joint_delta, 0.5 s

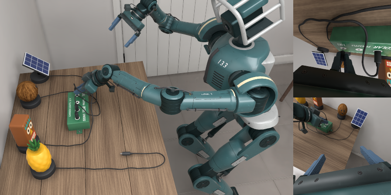R joints 63 53 -23 117 -114 97 0, 508 -275 1047, 71 18 -68, 53 -78 34, 110. L joints 93 -1 -95 49 -118 46 -136, 721 -69 916, 74 -26 -62, 34 94 1, 13. Torso joints 266. Base. Camera 573 1009 1847, -11 -72 -68, -99 15 -1

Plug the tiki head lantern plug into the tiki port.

R500500500499500500499500 L493498496496496493503487 B500500500
